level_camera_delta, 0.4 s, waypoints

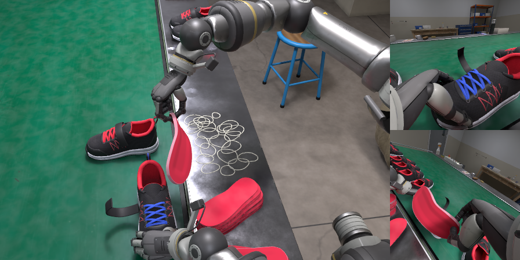R -54 585 637, 14 95 -27, -88 0 -47, 0, tips 14 28 91, 16 44 93, 6 37 54, -8 36 48, -19 34 44. L -89 763 445, -9 79 61, 99 0 14, 75, tips 13 5 105, 18 -82 106, 4 -83 106, -10 -87 102, -23 -81 89. Camera 788, 0 70 72, 100 0 0

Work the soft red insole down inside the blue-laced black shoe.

R500500500499500499500t501505498i501495497m500500500r500499502l501500501 L500501500499499499486t499460498i499522501m500512500r500505501l500501501
